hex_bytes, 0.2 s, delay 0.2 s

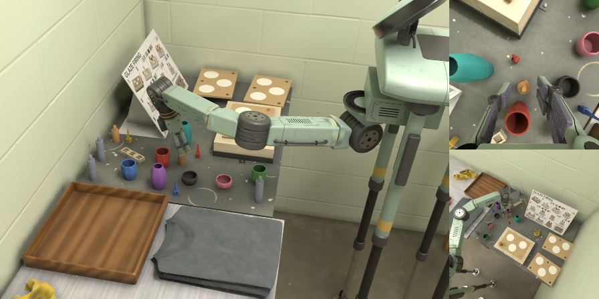R -119 1078 1495, 25 96 9, 34 0 -94, 49. Base. Camera 1158, 2 59 81, 100 -3 0

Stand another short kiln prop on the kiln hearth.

7DC7FF88780080080097F800800800
